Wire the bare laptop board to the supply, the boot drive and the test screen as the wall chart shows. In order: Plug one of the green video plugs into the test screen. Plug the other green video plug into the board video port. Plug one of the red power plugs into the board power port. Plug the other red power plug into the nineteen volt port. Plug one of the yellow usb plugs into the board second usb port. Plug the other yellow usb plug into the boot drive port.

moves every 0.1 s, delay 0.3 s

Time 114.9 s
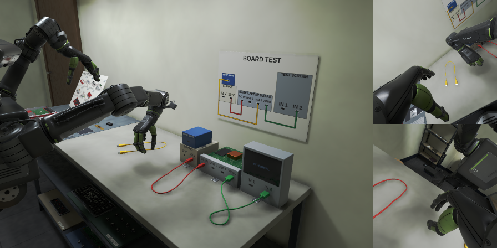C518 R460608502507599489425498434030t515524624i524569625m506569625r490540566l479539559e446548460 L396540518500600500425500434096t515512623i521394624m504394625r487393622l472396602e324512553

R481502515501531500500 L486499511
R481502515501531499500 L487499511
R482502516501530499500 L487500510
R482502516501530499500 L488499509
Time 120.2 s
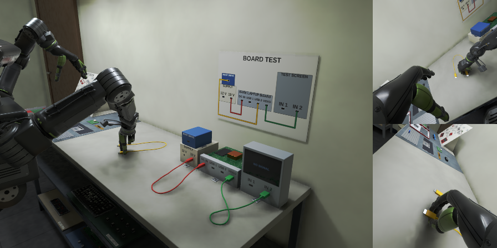C518 R428625538495600500469498595014t515530624i523559625m506559625r490540565l478539559e444535454 L377540535500600500425500434096t515512623i521394624m504394625r487393622l472396602e304521564

hold
Rt509536480i491478489m504486492
hold
Rt509535481m502486493
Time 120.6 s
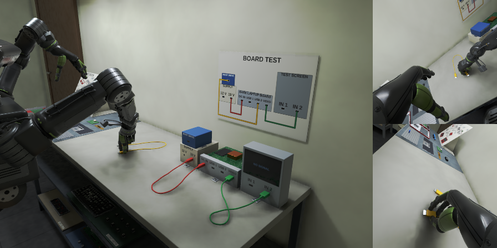C518 R428626537495600500469498595005t513537622i528558625m501556623r491540562l479539556e444535454 L377540534500600500425500434096t515512623i521394624m504394625r487393622l472396602e304521564

Rt511532482i490477488m497487493
hold
hold
hold
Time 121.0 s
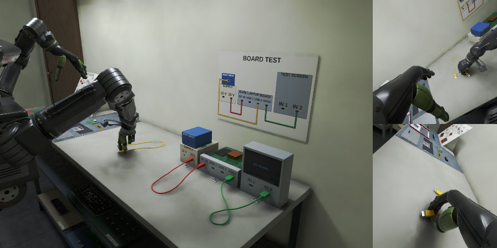C518 R428626538495600500469498595003t511539621i529557625m509557623r491540562l480538554e444535454 L377540535500600500425500434096t515512623i521394624m504394625r487393622l472396602e304521564

hold
Rt509512497i496495498m499506502r500500502l499501505
Rt507481504i497513500m500515502
Rt509478504i497515500m499517502
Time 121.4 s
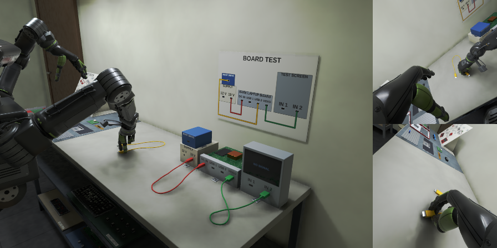C518 R427626537494600500469498595003t510539621i527558625m508557624r491540562l480538554e444535454 L377540535500600500425500434096t515512623i521394624m504394625r487393622l472396602e304521564

Rt508477502i497513499m498516501r500500502
Rt503487501i498506500m498511501
Rt500493500i500498500
Rt499498500m499503501r499501501
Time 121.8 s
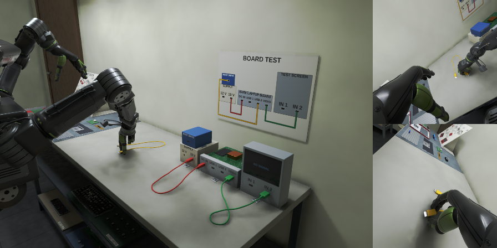C518 R428625538494600500469498595030t517525624i524570625m507570625r491540564l478539559e444535454 L377540534500600500425500434096t515512623i521394624m504394625r487393622l472396602e304521564

Rt498500500i501496500m500500501
Rt497502500m500498501
Rt497504499m501501500
Rt499524495i499490498m501490498r500500498l501501498
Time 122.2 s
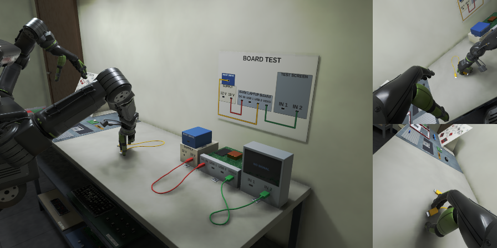C518 R427625538495600500469498595041t519517624i524571625m505577625r490540565l478539559e444535454 L377540535500600500425500434096t515512623i521394624m504394625r487393622l472396602e304521564

Rt503540486i498482495m501481494r500500497
Rt504542481i497479493m500478492l501501497
Rt504529486i497482494m500484494r500500497
Rt503518493i498485496m500490498r500500497l501500498
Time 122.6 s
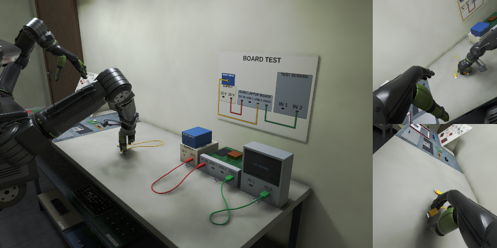C518 R428626538495600500469498595023t516530622i523565624m506572624r490540565l479539558e444535454 L377540535500600500425500434096t515512623i521394624m504394625r487393622l472396602e304521564

Rt502511497i498487497m500493499l500500498
Rt501506499i499490498m500496500r500500497l500500498
Rt501500501i499493499m501499500l500500498
Rt500496502i499496500m501501501r500501497l500501498
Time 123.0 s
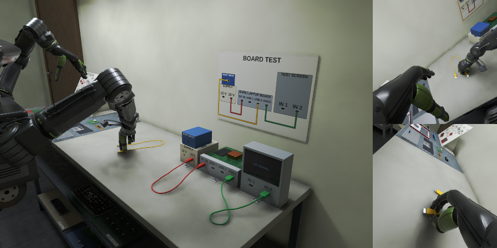C518 R428626537494600500469498595009t515539620i524564625m505563623r490540561l479540556e444535454 L377540534500600500425500434096t515512623i521394624m504394625r487393622l472396602e304521564

R499500498500498500500t500496502l500501498
R498500498500493500500m500502501r500501500l500501500
R498500499499487500500r500500503l501499502
R498500499500484500500i500498500m500501501r500500504l501499503
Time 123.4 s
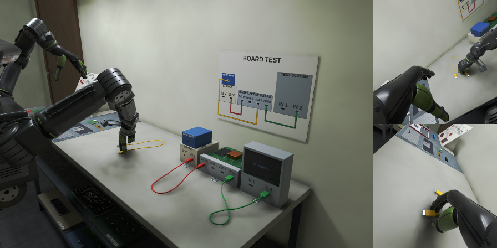C518 R427625538494600500468498595013t515534623i524562625m506563624r490541558l478540553e444535454 L377540535500600500425500434096t515512623i521394624m504394625r487393622l472396602e304521564

R498500500500484500500t501499500r500500504l501499503
R498500500500484500500r500500503l500500503
R498500499500485500500
R498500499500491501500r500499502
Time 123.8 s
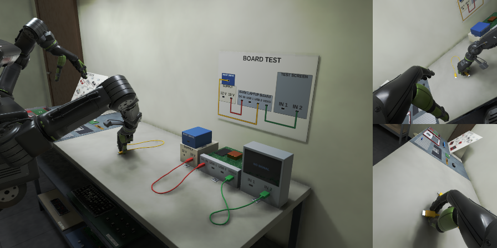C518 R427625537495600499451498587015t515532624i524561626m506564625r490541561l479540555e447540453 L377540535500600500425500434096t515512623i521394624m504394625r487393622l472396602e304521564

R499500499
R500500499500499500500l500499501
hold
Rt500505499i500498499m500499500
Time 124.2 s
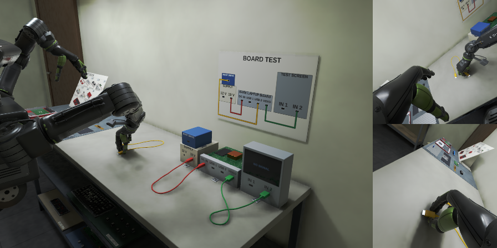C518 R426625538494600498437498578016t515531624i524560626m506564625r490540564l479540557e449546454 L377540535500600500425500434096t515512623i521394624m504394625r487393622l472396602e304521564

Rt501519494i499491497m500493497r500501499l501500499
Rt503533485i497484493m499485493r500501498l501501498
R500500500t504536482i496480492m499483492r500500497l501501497
R500500500501500499500t506538479i496478490m499483491r500500497
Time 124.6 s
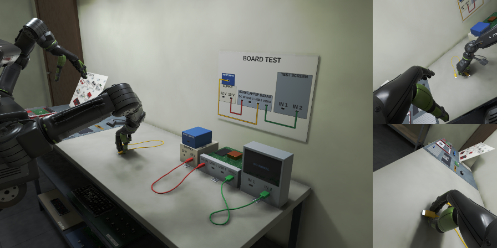C518 R426626538495600498437498578015t516532624i524560625m506563625r490540564l478539558e449546455 L377540534500600500425500434096t515512623i521394624m504394625r487393622l472396602e304521564

Rt507538478i496476489m500483491r500500497l500500498
Rt508538478i496475489m501483491r500500497l500500498
Rt508538478i494475489l500500498
Ri495473488m500484492r500501497l500501498
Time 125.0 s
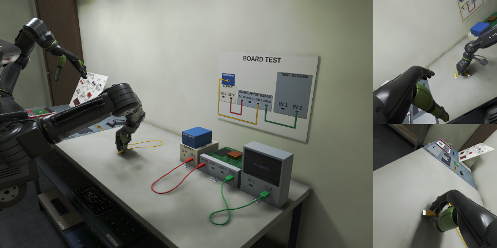C518 R426625538495600499437498578006t513538622i525560626m504557622r490541561l479540555e449546455 L377540534500600500425500434096t515512623i521394624m504394625r487393622l472396602e304521564

hold
R499501498t510537478i493471487m496486493l500501498
hold
Rr499501499l500501499
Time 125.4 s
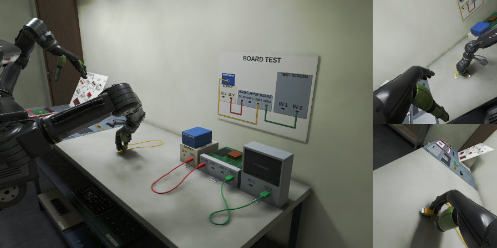C518 R426625538495600499437498578002t511541621i526561626m509554621r490541558l479541553e449546455 L377540535500600500425500434096t515512623i521394624m504394625r487393622l472396602e304521564

Rt510538478m496486493l502497503
Ri494474489
hold
hold
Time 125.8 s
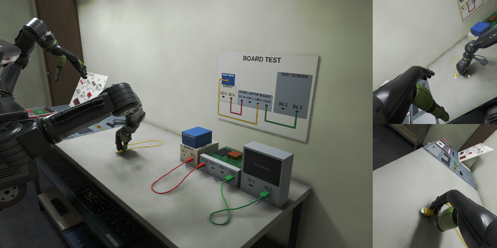C518 R426625538495600499437498578001t511541621i525561627m509553622r490542557l478541551e449546455 L377540534500600500425500434096t515512623i521394624m504394625r487393622l472396602e304521564

Rt511537478
hold
hold
hold
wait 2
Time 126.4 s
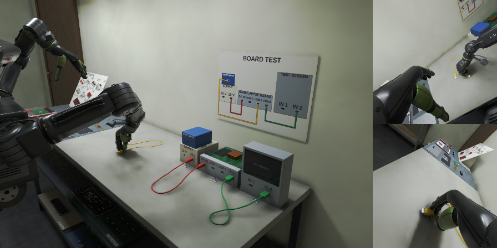C518 R426625538495600499437498578002t510541622i524562627m508554623r490542557l480538554e449546454 L377540534500600500425500434096t515512623i521394624m504394625r487393622l472396602e304521564

Rt506493501i499505498m498515503r500498509l500500504
Rt507477503i499509498m498521503
Rt508474503i499509497m498523503
Rt504481502i500507498m497518502r500500502
Rt500493500i500501500r500500501l500501501
Rt498500500i500498501
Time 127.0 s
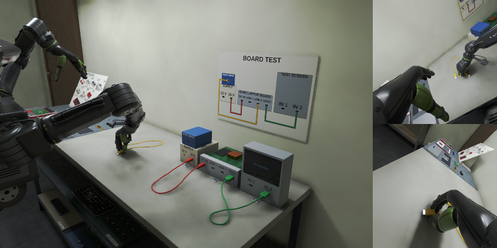C518 R426626538495600499437498578022t516530624i523568625m506566624r490540564l479538558e449546455 L377540535500600500425500434096t515512623i521394624m504394625r487393622l472396602e304521564

Rt498502500m499501501
Rt498503500i500498501m501500502l500500501
Rt498504500m501498502
Rt498504500i500498500m502497502
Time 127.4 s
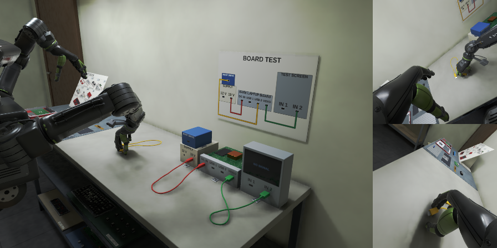C518 R426625538495600499437498578041t517518624i523571625m504577625r490540566l479539559e449546455 L377540534500600500425500434096t515512623i521394624m504394625r487393622l472396602e304521564

Rt499503500m501496501
Rt500502500m501496501
Ri500499500m501495500
Rm501496500
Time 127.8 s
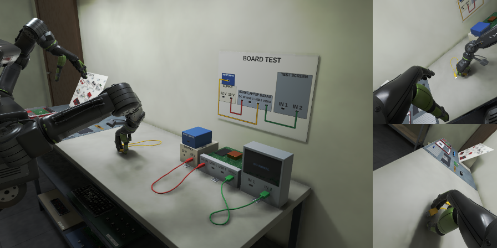C518 R426625538495600499437498578035t515523624i523570626m505575626r490540566l478539559e449546455 L377540535500600500425500434096t515512623i521394624m504394625r487393622l472396602e304521564

Rm501496500
Rm501497500
Ri500501500
Rm500498500
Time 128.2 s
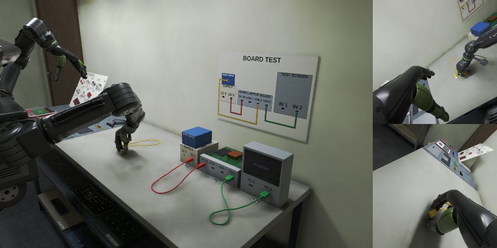C518 R426625538495600499437498578030t515524624i523569626m506570626r490540566l478539559e449546455 L377540535500600500425500434096t515512623i521394624m504394625r487393622l472396602e304521564

hold
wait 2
Re495493505
Rm499500500e491487508
Re490487509
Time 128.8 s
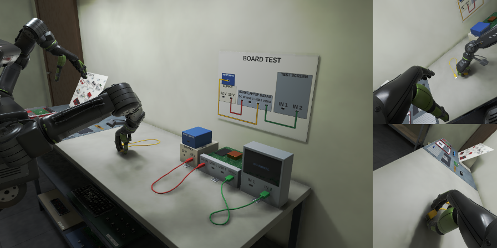C518 R426625538495600499437498578030t515524624i524570626m507569625r490540566l478539559e449546455 L377540535500600500425500434096t515512623i521394624m504394625r487393622l472396602e304521564

Re489488509
R501501498500501500500t501500500e490488507
R500500496503504497500e495488498
R498499495506507494500m500501500e499488491
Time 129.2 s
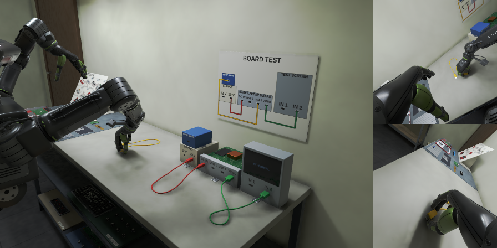C518 R426625538495600499437498577030t515524624i524570626m506568625r490540566l478539559e446541457 L377540535500600500425500434096t515512623i521394624m504394625r487393622l472396602e304521564

R498498495508508493500e498486489
R497498495509508492500m501501500
R497497496508509492500
R497497496508509492500
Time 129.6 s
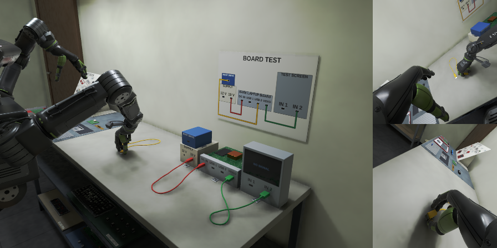C518 R426625538500600503441497581029t515525624i524570626m506568625r490540566l478539559e443536456 L377540535500600500425500434096t515512623i521394624m504394625r487393622l472396602e304521564

R497497496508508492500
R497496497507508492500
R497496497507509491500t499500500e488488504
R497497496507509491500e493494503
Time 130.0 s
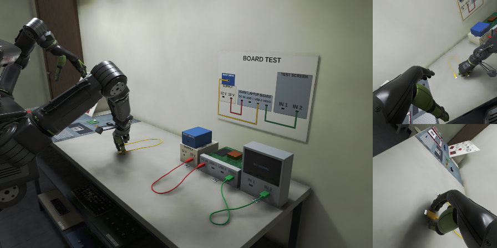C518 R425625537513598515452493587030t516525624i524570626m507569625r490540566l478539559e440529454 L377540534500600500425500434096t515512623i521394624m504394625r487393622l472396602e304521564

R498498496506509491500e494496505
R497497497506508491500e492496508
R498498498503505494500
R499499498501502498500
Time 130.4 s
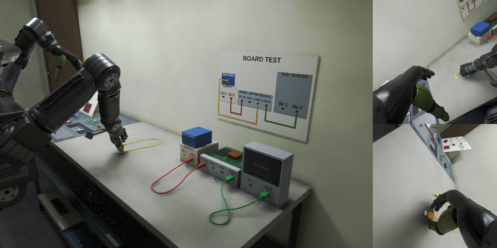C518 R425623536527594522462489592030t515525624i524570626m507569625r490540566l478539559e435524455 L377540535500600500425500434096t515512623i521394624m504394625r487393622l472396602e304521564

R500499499
hold
Rt500505500i500495500m500496500
hold
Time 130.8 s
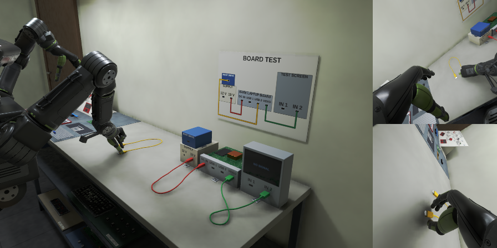C518 R424623535537590524469487594030t515525624i524570626m507569625r490540566l478539559e433523458 L377540535500600500425500434096t515512623i521394624m504394625r487393622l472396602e304521564

R499498500t500505500i500494500m500495500e505504497
R499498500501499500500t500504500i500494500m500495500
Rt500504500i500494500m500495500
Rt500504500i500494500m500495500
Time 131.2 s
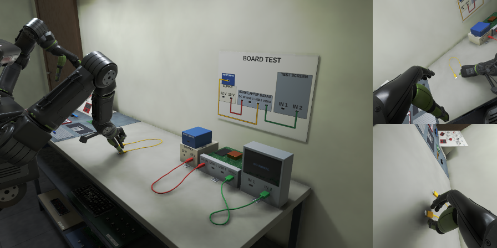C518 R424623535537590524469487594023t515528624i524566626m507567625r490540566l478539559e433523458 L377540535500600500425500434096t515512623i521394624m504394625r487393622l472396602e304521564

Rt500504500i500494500m500495500
Rt500504500i500494500m500495500
Rt500504500i500494500m500495500
Rt500504500i500495499m500495500
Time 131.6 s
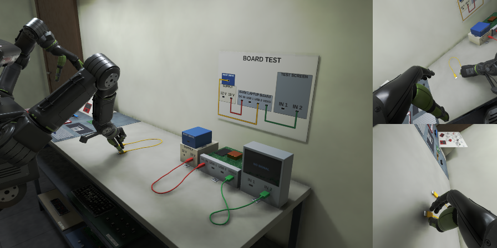C518 R424623536537589525468487594012t515533624i524559626m507561625r490540566l478539559e435524456 L377540535500600500425500434096t515512623i521394624m504394625r487393622l472396602e304521564

Rt500505500m500495500
Rt500505500m500496500
Rt500505500
Rt501512495i498494498m499494497r500500499l500501499
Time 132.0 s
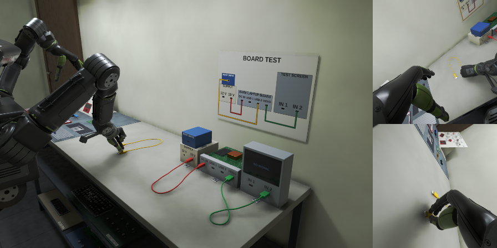C518 R424622536537589525468487594001t515537624i524552626m507555625r490540566l478539559e435524456 L377540535500600500425500434096t515512623i521394624m504394625r487393622l472396602e304521564

Rt503524489i497488495m498489493r500500497l501500497
Rt503523489i497488495m498488493l501501497
Rt504525487i496487494m499487493r500500497
Rt504527485i495485493m501489493r500500497l501501498
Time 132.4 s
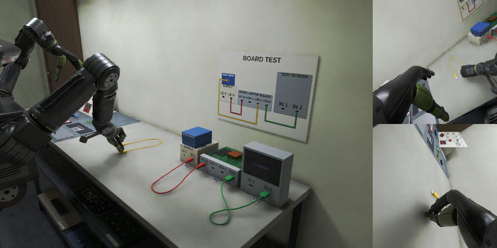C518 R424622536537589525468487594000t515542625i524551625m507551625r490540566l478539559e435524456 L377540535500600500425500434096t515512623i521394624m504394625r487393622l472396602e304521564

Rt505528483i494482491m501489493r500500497l500500498
Rt505531480i495477489m499486491r500500497l500500498
Rt505533478i495476487m498486490l501498499
hold
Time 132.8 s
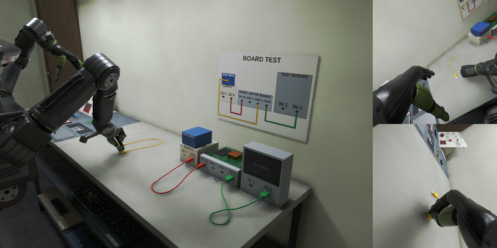C518 R424622536537589525468487594000t516548622i522552626m506546622r490540562l479540556e435524456 L377540535500600500425500434096t515512623i521394624m504394625r487393622l472396602e304521564

hold
hold
Rr500501499
hold
hold
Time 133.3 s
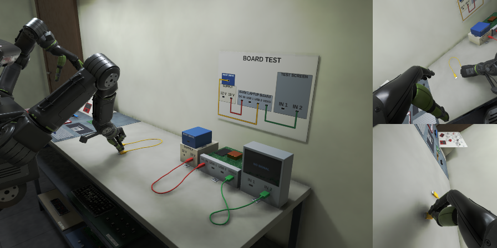C518 R424622536537589525468487594000t516550621i524549625m506544622r490541559l479538554e435524456 L377540535500600500425500434096t515512623i521394624m504394625r487393622l472396602e304521564

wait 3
R500495499499499501500t500493501i499507500m501518504r500500504l500500504e502499495
R501491499498497503500t498473503i502519502m500520504e504498490
R502490499496494506500i502518502m500519504e505497488
R503492499494491509500t497475503i502514501m500517503r500500502
R503492499492489511500t499491500i499506500r500500502l500501501
R503492499491489511500t500498500
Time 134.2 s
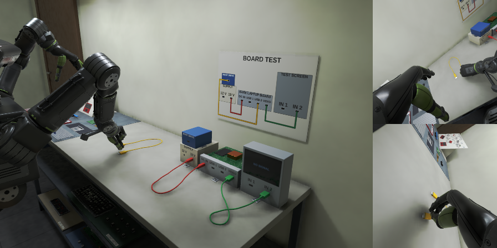C518 R424620536533591524466488593006t516539623i525561626m506558624r490540563l479538557e436524454 L377540535500600500425500434096t515512623i521394624m504394625r487393622l472396602e304521564

R503491499491489511500i499500499r500500502e502502499
R504492498490489511500l500500501e509510499
R507494497489489510500t501501501i499499499l500500501e511515502
R506494498489489509500e510517505
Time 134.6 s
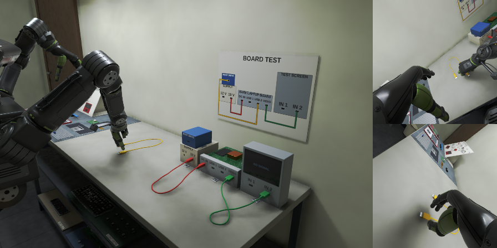C518 R425617536515597517452492588032t514523624i525570627m506570626r490541565l479539559e436522452 L377540535500600500425500434096t515512623i521394624m504394625r487393622l472396602e304521564

R505495498490490508500t501501500e509517507
R504495498491491508500e508517508
R502496498493493506500e506515507
R501497498495495504500e504512506
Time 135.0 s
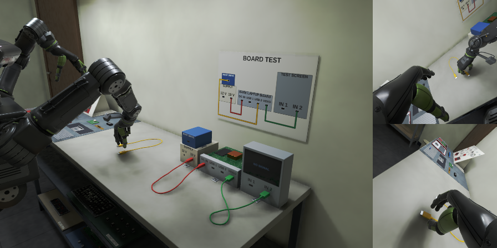C518 R427615534499600502439497579030t515524625i524569625m506570626r490540566l479539559e440527452 L377540535500600500425500434096t515512623i521394624m504394625r487393622l472396602e304521564

R500498499497498502500
hold
R500499499
hold
